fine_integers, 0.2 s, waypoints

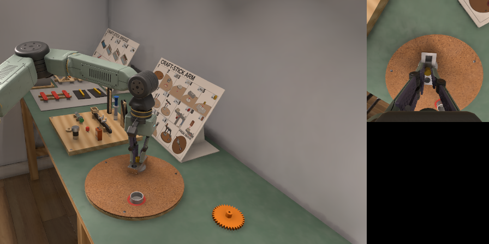R 647 -127 41, 0 0 -100, 44 -90 0, 14. Base. Camera 82 -665 560, 74 51 -44, 61 -78 13
64654,-12696,4122,30575,7074,-9,1428,0,0,0

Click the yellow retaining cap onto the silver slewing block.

64653,-12695,4321,30572,7050,-35,2946,-50,11,0
